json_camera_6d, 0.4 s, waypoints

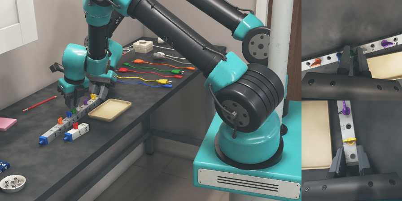R -203 -16 1777, -22 95 -21, -92 -13 37, 25. L -278 8 1623, -18 79 59, 75 -27 60, 11. Camera 714, -3 -92 -40
{"right": {"position": [-0.203, -0.016, 1.777], "rotation": [-0.328, -0.280, -0.902, -0.918, -0.133, 0.375], "gripper": 0.025}, "left": {"position": [-0.278, 0.008, 1.623], "rotation": [-0.630, -0.554, 0.544, 0.755, -0.273, 0.596], "gripper": 0.011}}

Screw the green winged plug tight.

{"right": {"position": [-0.203, -0.015, 1.778], "rotation": [-0.329, -0.285, -0.900, -0.917, -0.131, 0.376], "gripper": 0.000}, "left": {"position": [-0.281, 0.008, 1.620], "rotation": [-0.922, -0.365, 0.127, 0.275, -0.388, 0.880], "gripper": 0.011}}
